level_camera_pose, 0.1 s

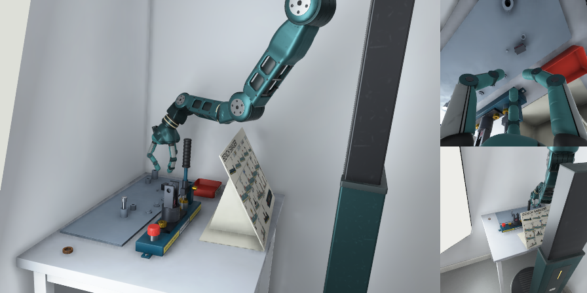R -163 450 1387, 4 100 0, 100 -4 7, 38, tips 0 -27 152, 23 13 152, -24 14 152. Base. Camera 563, 2 25 97, 100 -8 0
R459613597504600500600496507038t500500500i500500500m500500500 B500500500

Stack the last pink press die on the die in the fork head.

R458615606501600500600499503038t500501500
